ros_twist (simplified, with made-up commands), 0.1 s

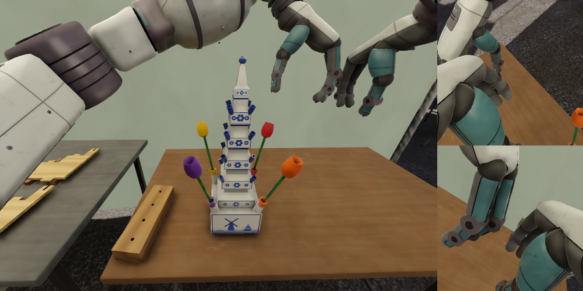R 727 -233 1143, 1 0 -100, 98 17 1, 49, tips 21 23 153, 29 93 154, 6 93 154. L 698 -94 1177, -23 16 -96, 2 99 16, 80, tips 21 -8 153, 30 -108 155, 5 -109 155. Head 10 28. Camera 271 16 1245, 87 15 -47, 17 -98 0

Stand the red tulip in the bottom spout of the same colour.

finished: true
